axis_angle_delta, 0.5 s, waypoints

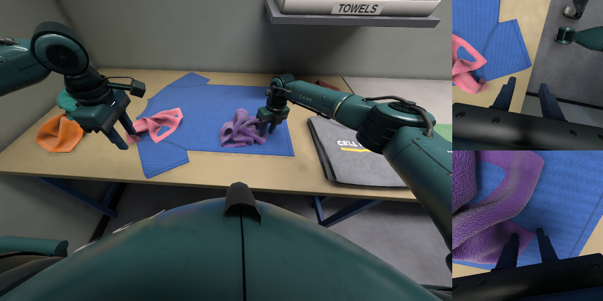R 594 -131 818, -3 5 -100, 42 -90 -6, 31. L 371 283 993, 0 0 -100, -100 0 0, 41. Base. Head 4 52. Camera 104 5 1305, 61 4 -79, 7 -100 0

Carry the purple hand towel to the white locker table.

right position: 0.0 0.1 -0.6
base: 0.0 0.0 0.0
head: -0.1 0.0
